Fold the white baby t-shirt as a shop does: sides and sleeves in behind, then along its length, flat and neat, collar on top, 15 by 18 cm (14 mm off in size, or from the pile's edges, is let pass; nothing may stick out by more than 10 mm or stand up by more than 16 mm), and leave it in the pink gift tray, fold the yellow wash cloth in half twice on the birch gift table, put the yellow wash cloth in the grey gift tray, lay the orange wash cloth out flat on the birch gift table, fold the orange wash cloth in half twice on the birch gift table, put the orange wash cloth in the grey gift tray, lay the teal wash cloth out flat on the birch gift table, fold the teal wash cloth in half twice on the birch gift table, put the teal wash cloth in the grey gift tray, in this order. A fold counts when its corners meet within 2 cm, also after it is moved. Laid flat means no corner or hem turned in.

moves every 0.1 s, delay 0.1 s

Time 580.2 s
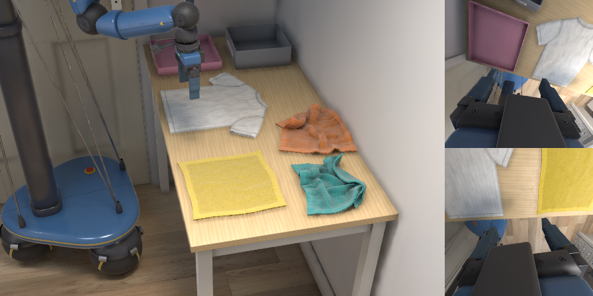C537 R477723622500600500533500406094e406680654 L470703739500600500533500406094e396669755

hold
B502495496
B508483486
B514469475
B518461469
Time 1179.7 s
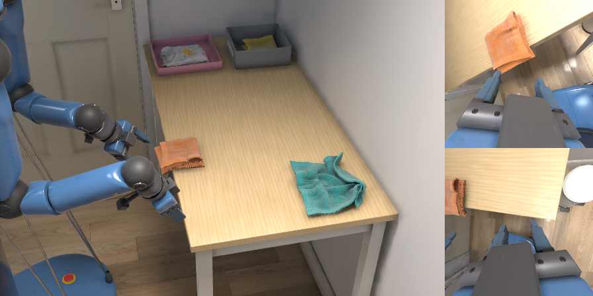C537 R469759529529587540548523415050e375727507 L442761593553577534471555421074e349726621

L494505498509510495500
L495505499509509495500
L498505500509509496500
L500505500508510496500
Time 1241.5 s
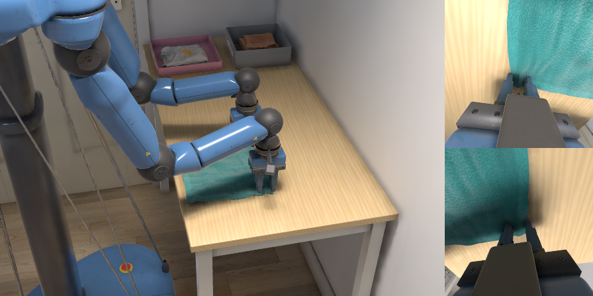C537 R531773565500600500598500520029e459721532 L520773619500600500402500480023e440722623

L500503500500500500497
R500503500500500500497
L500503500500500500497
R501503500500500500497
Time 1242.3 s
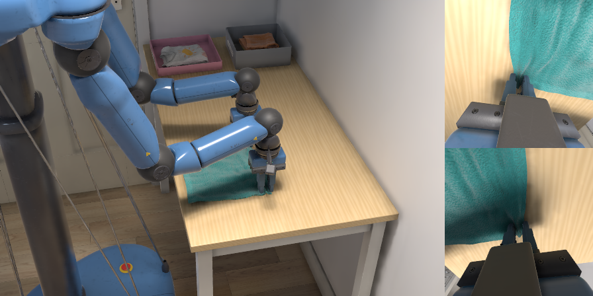C537 R531773565500600500598500520018e459721532 L520773619500600500402500480013e441721623

L499503500500500500497
R500503500500500500497
L500503501500500500497
R501503499500500500497
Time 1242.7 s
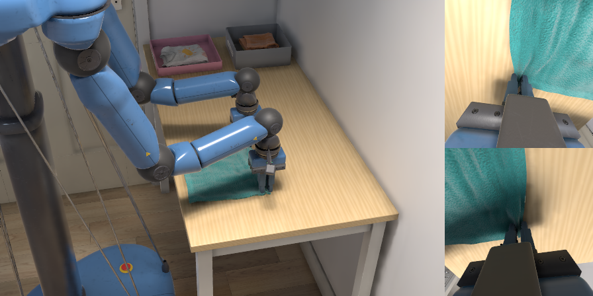C537 R531773565500600500598500520013e459721532 L520773619500600500402500481006e440722623

hold
R500503500500500500497
hold
hold
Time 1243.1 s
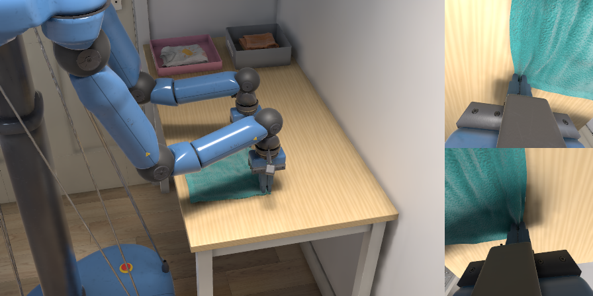C537 R531773565500600500598500520006e459721532 L520773619500600499402500481006e440722623

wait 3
R498498499500500499497 L497498500501500499497
R495493499500500498500 L494493499501500498500
R492489499501500497500 L492489499501500497500
R491487499501500496500 L491487499501500496507
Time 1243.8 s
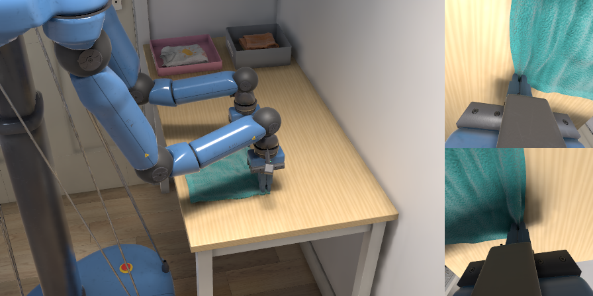C537 R530772565502600500598498520005e457722532 L519772619502600500402502481006e438722623

R490487498501500495500 L490487498501500495507
R489487498501500495500 L489487498501500495500
R489486498501500495507 L488486498501500495500
R488486498501500495500 L488486498501500495500
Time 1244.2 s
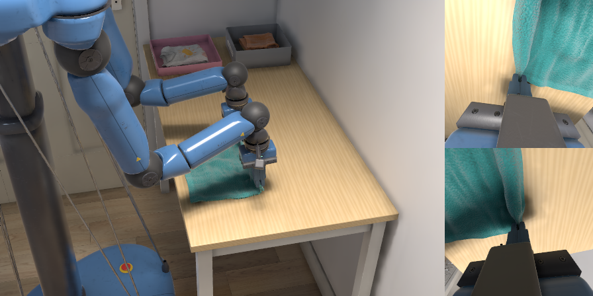C537 R526766564509600502598491520004e450724529 L515766619509600501402509481005e431724623

R486486498501500495500 L487486498501500494500
R485486498501500494500 L485486498501500494500
R485486497501500494500 L484486497502500494500
R484487497501500494500 L484487497502500494500
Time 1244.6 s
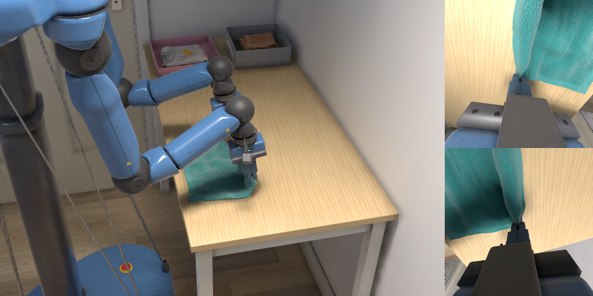C537 R519759563518598503596481520005e441726525 L508759618518598503404519481005e420726623

R483488498502500494500 L483488497501500494500
R483489498502500493500 L483490497501500494500
R482492497501500493500 L482492497501500494500
R482495497501500494500 L482494497501500494500
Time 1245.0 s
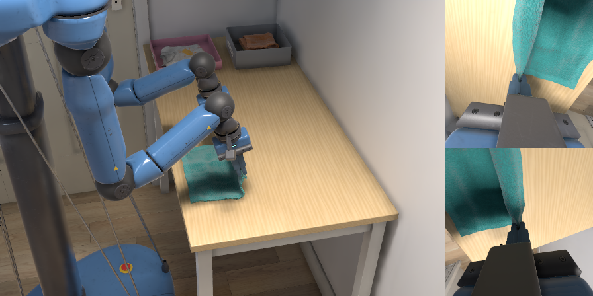C537 R512754562528596506594471519005e431727520 L500754616528596505406528481005e409727625

R482498497501500494500 L482498497502500493500
R482501497501500494500 L482502498502500493500
R482505497502500493500 L482505497501500494500
R482507497502500493500 L482507497501500494500
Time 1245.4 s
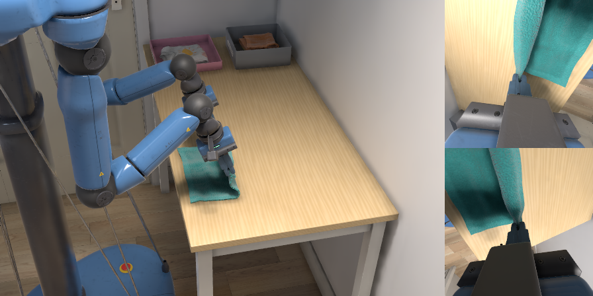C537 R504753561537593507591463518005e420726512 L492753615537593507409538482005e396726628

R483509498501500494500 L483509497501500493500
R484511498501500494500 L483511497501500493500
R485512498502500494500 L484511498501500494500
R485512498502500494500 L485512498501500494500
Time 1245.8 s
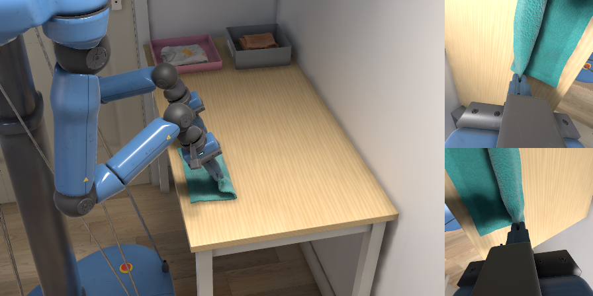C537 R497757560544589508587455518005e413725505 L486757614545589509413546482005e385724632

R486512498501500494500 L486512498501500494500
R487512497501500494500 L487512498501500495500
R488512498502500495500 L489512498501500495500
R489512498501500495500 L490512498501500495500
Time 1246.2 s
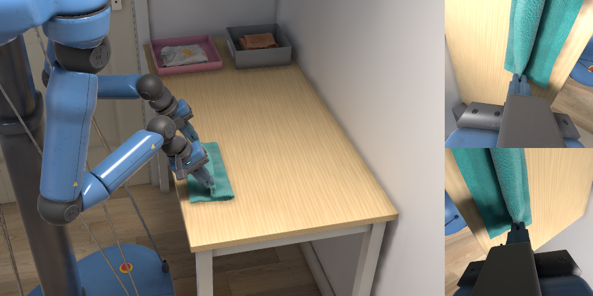C537 R491762559552585510583447517005e407721494 L479762613552585510417553483005e376720639

R491511499501500495500 L490512498501500496500
R492510499501500496500 L491511498501500496500
R493509499501500497500 L492510499501500496500
R493508499501500497500 L494508499501501496500
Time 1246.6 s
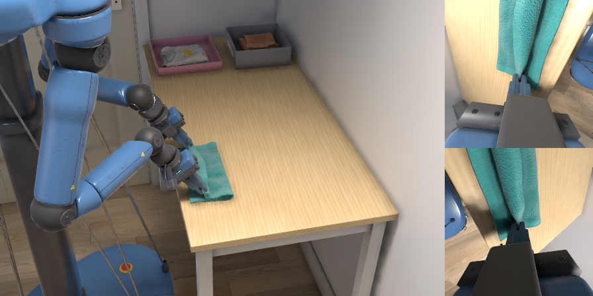C537 R487767559558581512579441516005e406718487 L475767612558581512421559484005e372716646

R496505499 L496504499
L499501500
R500500500 L500500500
hold
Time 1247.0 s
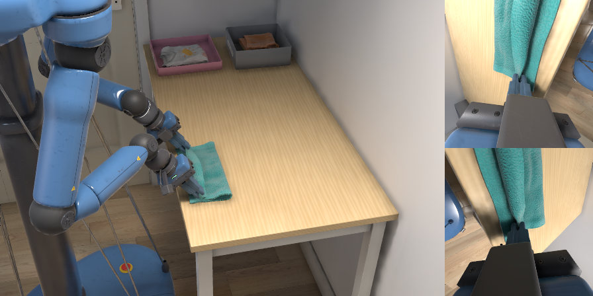C537 R485770558560579512577439515005e407717484 L473770612561579512423562485005e372715650

hold
hold
hold
hold
R500500500500500500519 L500500500500500500519
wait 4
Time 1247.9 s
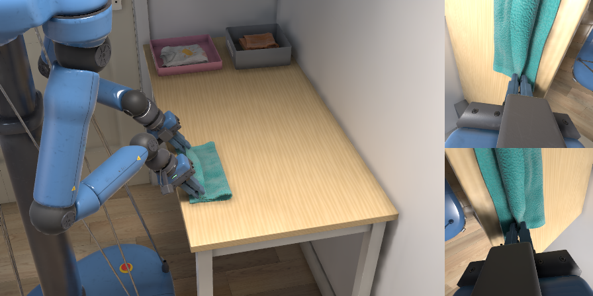C537 R485769558560579512578439515023e407717484 L473770612561579512423562485022e372715650

hold
hold
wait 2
R498497499499500502500 L498498500499500502500
R496495499499500504500 L495495499499500504500
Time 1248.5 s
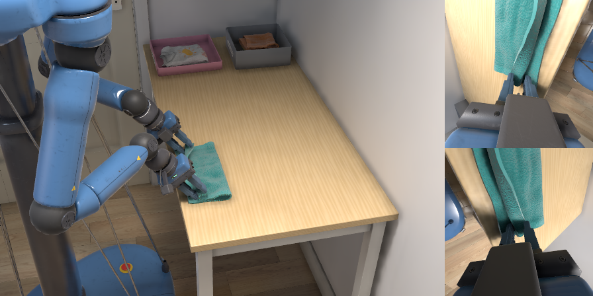C537 R485769558560579512577439515024e407717484 L473769612561579512423562485023e372715650

R492493498499500505500 L491493498499500506500
R488492498498500507500 L488492497499500508500
R485490497498500508500 L486490497498500509500
R485487497498500509500 L486487497498500509500
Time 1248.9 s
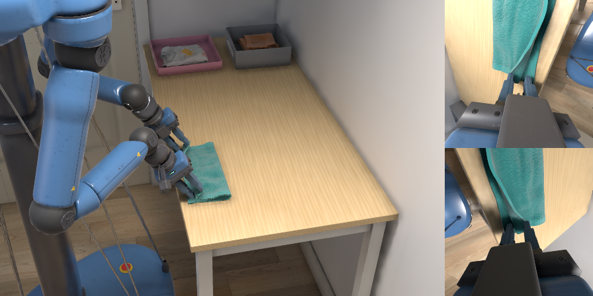C537 R481767558554584510582445516024e407717484 L470767611554584510418555484024e372715650

R489485498498500510500 L489485498498500510500
R493484499498500511500 L493484499498500510500
R498484499498500510500 L498484499498499509500
R502485500498500508500 L501485500498500509500
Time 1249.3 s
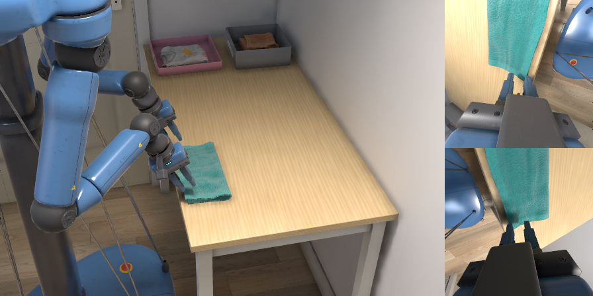C537 R476760557541591508589458518024e407719487 L465760611541591508411542483024e372716646

R504487501498500507500 L504487501499500507500
R504491501499500505500 L504490501499500505500
R502495500
R501498500500500501500 L501499500500500501500
